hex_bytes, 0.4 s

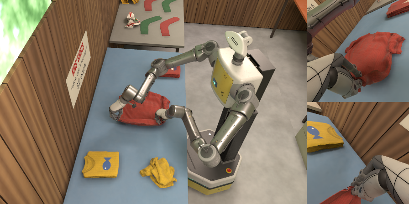R -184 1481 1175, 1 100 0, -93 1 -37, 0, tips 17 42 135, 25 55 136, 10 58 137, -11 51 132. L 122 1479 1157, 0 100 -1, 75 -1 -66, 0, tips 20 -57 129, 27 -66 137, 5 -56 134, -11 -53 131. Base. Camera 1590, 3 74 67, 100 -4 0

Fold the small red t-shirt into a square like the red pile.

A2C8FAA47800800800FFF80080080080080080080080080080080080061B97FA3F7FF81375BFFF800800800800800800800800800800800800800800800
